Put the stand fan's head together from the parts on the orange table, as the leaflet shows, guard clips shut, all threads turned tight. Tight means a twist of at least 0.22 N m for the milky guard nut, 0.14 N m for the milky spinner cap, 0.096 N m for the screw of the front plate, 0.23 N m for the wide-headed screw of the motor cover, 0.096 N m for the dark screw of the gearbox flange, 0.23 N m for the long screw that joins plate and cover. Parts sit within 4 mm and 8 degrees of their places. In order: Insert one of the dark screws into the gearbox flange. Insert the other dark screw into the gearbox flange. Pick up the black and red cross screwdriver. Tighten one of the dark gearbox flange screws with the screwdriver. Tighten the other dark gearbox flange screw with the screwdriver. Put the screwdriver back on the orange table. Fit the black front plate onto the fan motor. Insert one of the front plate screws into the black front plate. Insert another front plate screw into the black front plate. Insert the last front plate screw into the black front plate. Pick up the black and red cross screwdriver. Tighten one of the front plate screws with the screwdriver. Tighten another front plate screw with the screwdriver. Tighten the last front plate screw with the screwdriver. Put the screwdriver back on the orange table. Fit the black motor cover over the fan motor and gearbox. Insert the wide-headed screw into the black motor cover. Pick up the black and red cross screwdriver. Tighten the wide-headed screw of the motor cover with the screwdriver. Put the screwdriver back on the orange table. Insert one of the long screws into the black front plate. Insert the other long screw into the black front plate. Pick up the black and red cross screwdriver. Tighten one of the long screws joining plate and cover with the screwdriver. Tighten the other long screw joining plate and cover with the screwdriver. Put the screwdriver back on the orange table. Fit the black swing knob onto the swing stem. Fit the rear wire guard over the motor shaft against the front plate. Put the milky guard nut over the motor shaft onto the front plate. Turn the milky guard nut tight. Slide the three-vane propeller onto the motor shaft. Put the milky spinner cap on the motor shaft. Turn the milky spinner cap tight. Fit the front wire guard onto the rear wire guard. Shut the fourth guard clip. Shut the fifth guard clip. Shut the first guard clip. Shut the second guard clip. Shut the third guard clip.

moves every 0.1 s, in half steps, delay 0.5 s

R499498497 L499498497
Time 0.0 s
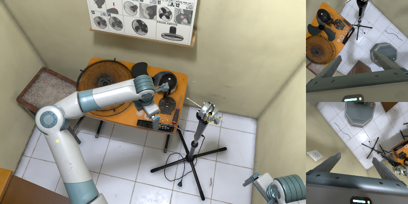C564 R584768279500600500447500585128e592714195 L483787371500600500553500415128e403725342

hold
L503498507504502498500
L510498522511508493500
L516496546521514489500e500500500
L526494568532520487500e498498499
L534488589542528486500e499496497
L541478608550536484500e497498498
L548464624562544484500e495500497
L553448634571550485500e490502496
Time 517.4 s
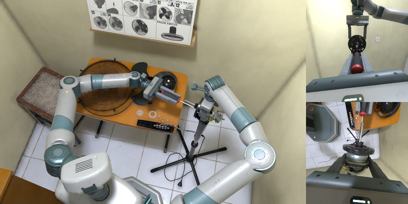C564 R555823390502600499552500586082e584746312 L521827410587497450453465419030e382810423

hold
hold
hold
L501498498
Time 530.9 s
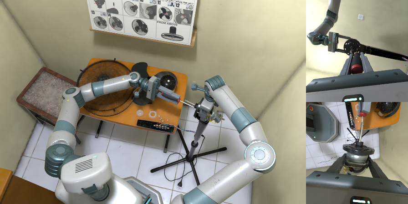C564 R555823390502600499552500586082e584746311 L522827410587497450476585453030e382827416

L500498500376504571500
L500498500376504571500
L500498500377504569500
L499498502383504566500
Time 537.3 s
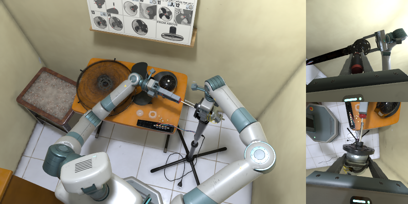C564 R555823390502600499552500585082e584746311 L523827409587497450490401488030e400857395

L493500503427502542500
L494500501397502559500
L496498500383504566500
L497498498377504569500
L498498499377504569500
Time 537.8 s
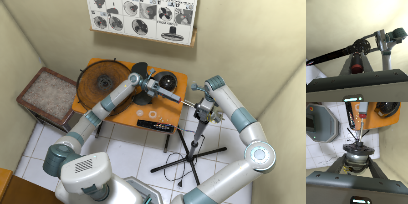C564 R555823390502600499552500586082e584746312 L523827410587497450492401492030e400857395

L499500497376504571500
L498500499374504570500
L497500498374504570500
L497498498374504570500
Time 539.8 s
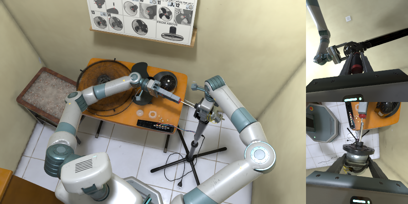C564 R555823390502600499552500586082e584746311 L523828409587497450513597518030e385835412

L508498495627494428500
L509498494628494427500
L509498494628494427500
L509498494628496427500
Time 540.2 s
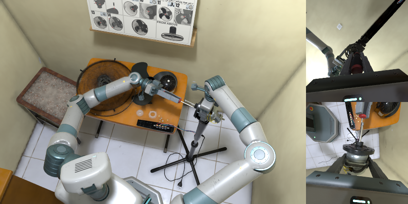C564 R555823390502600499552500586082e584746311 L523828409586498450540563567030e388842408

L509498494627496428500
L509498494627494428500
L509498494628494427500
L509498494628494427500
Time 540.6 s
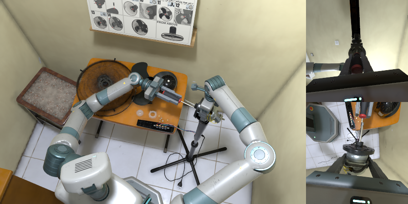C564 R555823390502600499552500586082e584746311 L523828409587498450549489586030e392848403

L509498494628496427500
L507498493621496431500
L507498493590496450500
hold
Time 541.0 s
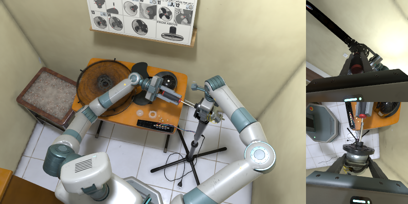C564 R555823390502600499552500586082e584746311 L523827409587498450530422555030e396854398

L507498493525498487500
hold
hold
hold
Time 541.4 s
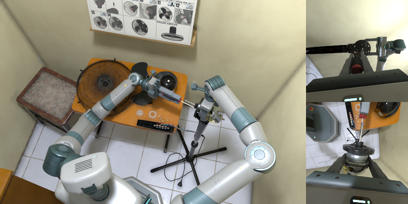C564 R555823390502600499552500586082e584746311 L523827409587497450495400497030e401857395

L501500498
L494500501495498504500
L493500503463500522500
L493500503427502542500
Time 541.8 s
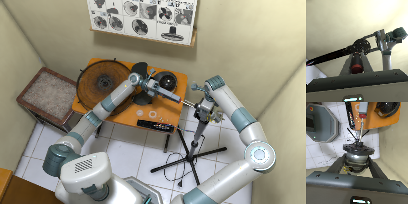C564 R555823390502600499552500586082e584746311 L523827409587497450489401487030e401858394

L494500501397502559500
L496498500383504566500e472472530
L498498499377504569500
L498498499376504571500
L498498499374504570500
L498498499374504570500
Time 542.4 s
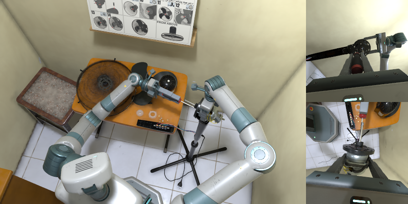C564 R555823390502600499552500586082e584746312 L523828410587497450502400510030e399856396

L497500498374504570500
L497500498376504571500
L497500498376504571500
L497498498376504571500
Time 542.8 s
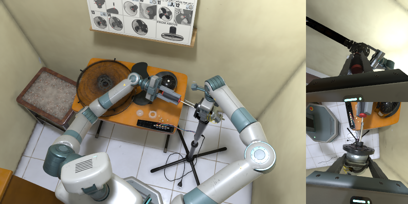C564 R555823390502600499552500586082e584746312 L523828410587498450536434566030e394852400

L499498497376504571500
L499496497376504571500
L499498497376504571500
L497498498380502567500
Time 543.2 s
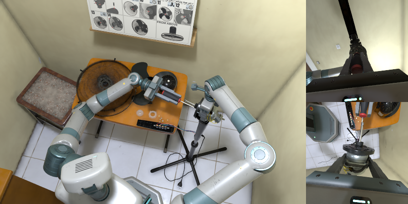C564 R555823390502600499552500586082e584746312 L522828410587497450550507586030e390847405

L499498497412502551500
hold
L507496493
L511498493499500502500
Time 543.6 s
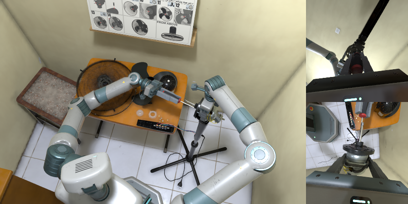C564 R555823390502600499552500586082e584746312 L522828410587497450535575556030e386840409

L511498490536498480500e518512494
L511498490574498457500e521526485
L510498492605496441500e525540475
L510498492620496433500e530546471
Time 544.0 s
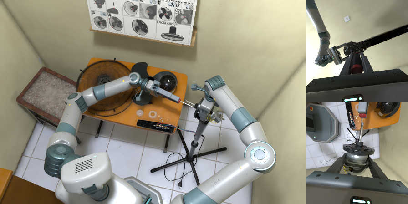C564 R555823390502600499552500586082e584746311 L522828409587498450512598516030e385836412

L510498492624496429500e533548469
L510498492625496427500
L511498493628496427500
L511498493628496427500
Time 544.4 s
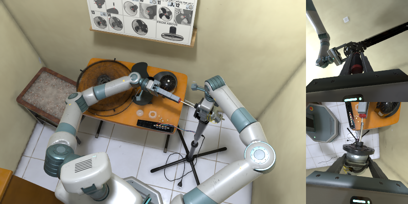C564 R555823390502600499552500586082e584746311 L523828409587498450522591535030e386838410

L508498495628494427500
L509498494628494427500
L509498494627494428500
L509498494627496428500
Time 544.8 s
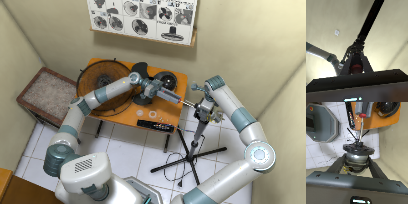C564 R555823390502600499552500586082e584746311 L523828409587498450549528583030e390845406

L509498494627496428500
L509498494628496427500
L507498493628494427500
L507498493622494430500
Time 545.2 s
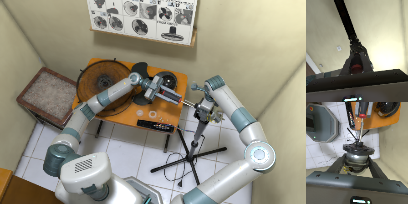C564 R555823390502600499552500585082e584746311 L523828409587498450545460580030e394851401

L507498493588496449500
L509498494552498469500
hold
hold
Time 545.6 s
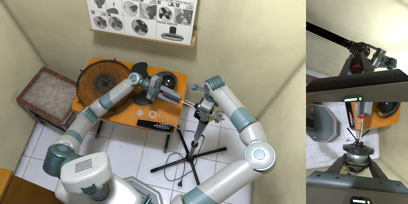C564 R555823390502600499552500585082e584746311 L523827409587498450517407533030e399856397

L507498493
hold
L506498494
L499498497
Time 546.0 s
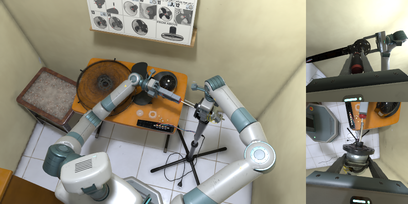C564 R555823390502600499552500585082e584746311 L523827409587497450490401489030e401858394

L494498501495498504500
L493498503463500522500
L493500503427502542500
L494500501397504559500
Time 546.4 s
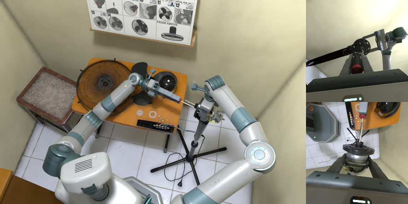C564 R555823390502600499552500586082e584746311 L523827409587497450489401487030e401858394

L496500500383504566500
L498498499377504569500
L498498499376504571500
L498498499374504570500
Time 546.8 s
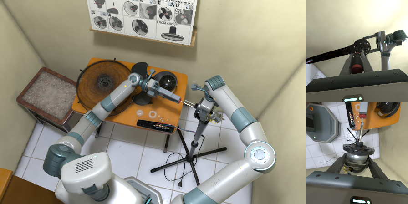C564 R555823390502600499552500586082e584746312 L523827410587497450498400502030e400857395

L498500499380504567500
L499500497413502549500
L502498497449500529500
L507498493
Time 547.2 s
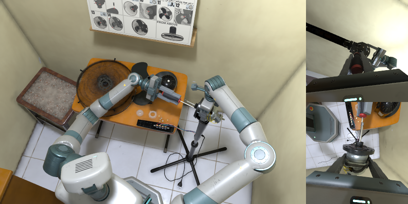C564 R555823390502600499552500586082e584746312 L523828410587497450532427560030e395853399

L510498492499500502500
L510498492536500480500
L510496492576498458500e525516487
L510498492605496441500
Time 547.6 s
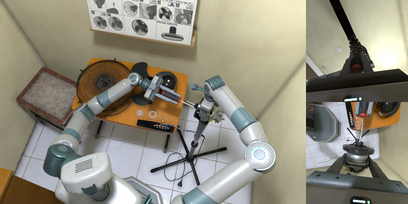C564 R555823390502600499552500586082e584746312 L523828410587497451548479585030e392850402

L510496492613496436500
L510498492587496451500
L510498492552498469500
hold
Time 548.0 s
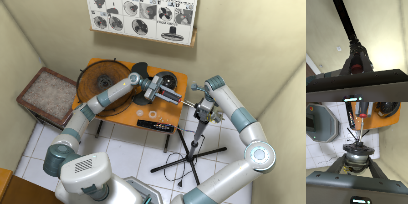C564 R555823390502600499552500586082e584746311 L523828410587498450546466582030e393851401

hold
hold
hold
L500498496
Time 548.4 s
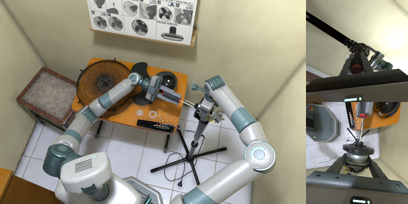C564 R555823390502600499552500586082e584746311 L523828410587498450529421554030e396854399

L493498500496500502500
L492498502471500517500
L493498500441502534500
L493498500417502547500
L496498500405502554500
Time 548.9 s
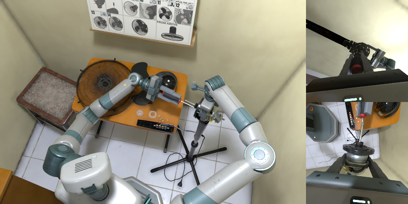C564 R555823390502600499552500585082e584746311 L523828410587497450527419552030e396854398

L497500498401504556500
L498498499404504556500
L498498499428502540500
hold
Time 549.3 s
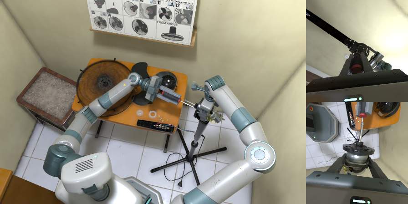C564 R555823390502600499552500586082e584746311 L522828410587497451537438569030e394853400

hold
hold
hold
hold
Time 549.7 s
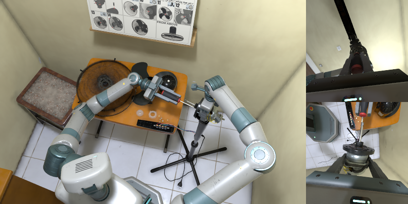C564 R555823390502600499552500586082e584746311 L522828410587498450549492587030e391849403

L498498496
L498496496
hold
hold
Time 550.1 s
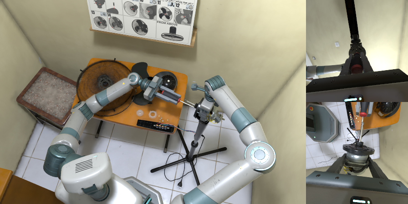C564 R555823390502600499552500586082e584746312 L522828410587497451549500587030e390848403

hold
L499498497
L501498494
L508498491
L512498489
L511498490
L506498494
hold
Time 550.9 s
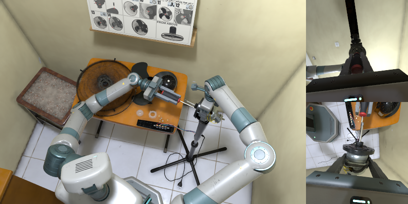C564 R555823390502600499552500586082e584746312 L522828410587497451549500587030e390848403

hold
L506498494539500479500
L506496494576498458500
L506496494607496442500
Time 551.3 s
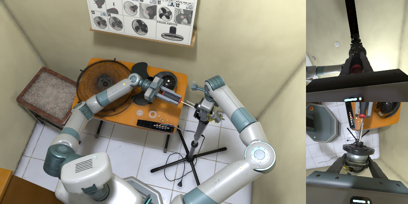C564 R555823390502600499552500586082e584746311 L523828409587497451549500587030e391849403

L506496494613496436500
L504498493586498452500
L506498494551498471500
hold
hold
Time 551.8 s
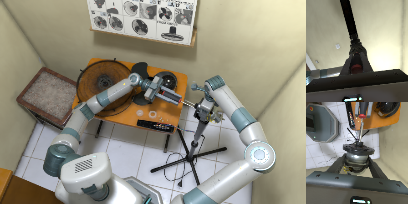C564 R555823390502600499552500586082e584746311 L523828409587498451547475584030e393851401

hold
hold
L505498492541500476500
L505498492581498454500
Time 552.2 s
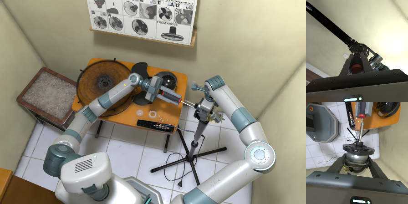C564 R555823390502600499552500586082e584746311 L523828409587498451535432564030e395853399

L505498492614496434500
L505496492622496433500
L505496492594498448500
hold
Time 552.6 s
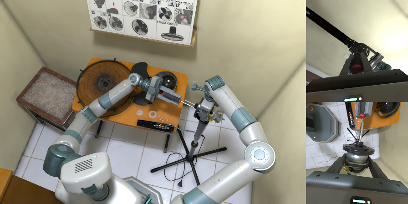C564 R555823390502600499552500586082e584746311 L523828409587497451533429562030e396854399

hold
hold
hold
hold
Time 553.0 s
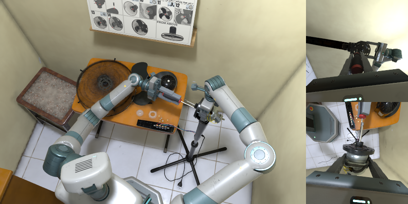C564 R555823390502600499552500586082e584746311 L523827409587497451505401514030e399857395

L497498498
L490498501496500502500
L487500501464502520500
L489500503427504542500
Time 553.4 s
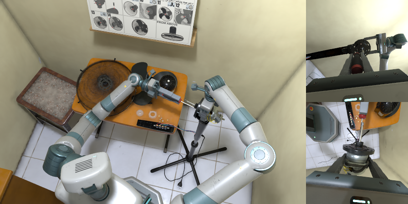C564 R555823390502600499552500586082e584746311 L523827409587497451496400498030e400858394

L493500500396504558500
L497498501383504566500e472470530
L498498499377504569500
L498498499376504571500
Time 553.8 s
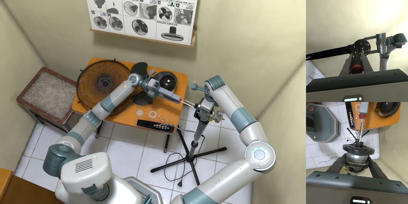C564 R555823390502600499552500586082e584746312 L523827409587497451496400499030e399858395

L498500499376504571500
L498500499376504571500
L498500499374504570500
L497498498374504570500
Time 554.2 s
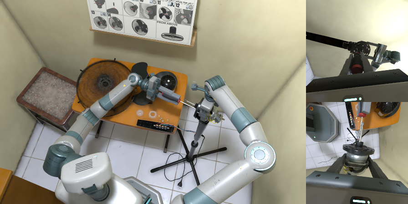C564 R555823390502600499552500586082e584746311 L522828409587497450526417549030e395854399

L497498498376504571500
L497498498376504571500
L497498498376504571500
L498498496375504573500
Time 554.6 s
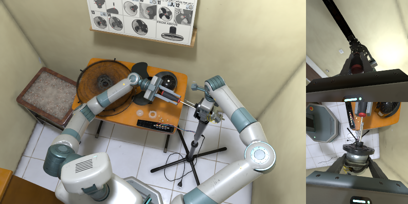C564 R555823390502600499552500586082e584746311 L522828409587498450548480585030e391849403

L498498499375504573500
L499498497380504567500
L498498499413502549500
hold
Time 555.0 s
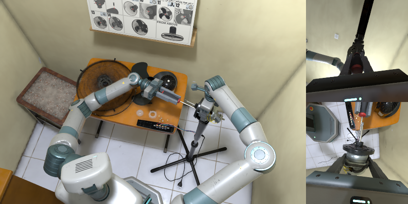C564 R555823390502600499552500586082e584746311 L522828409587497450543555572030e387843407

L498496499480500513500
L498498499
hold
hold
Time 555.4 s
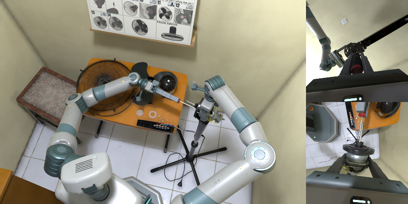C564 R555823390502600499552500586082e584746311 L522828409587497450513597518030e384836412

L499498497
L503496495
L509496494498500499500
L514496490
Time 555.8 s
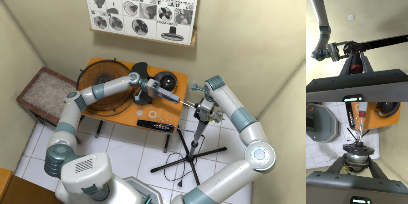C564 R555823390502600499552500586082e584746311 L522828409587498450505600503030e383835412

hold
L510498492
hold
hold
L502498497
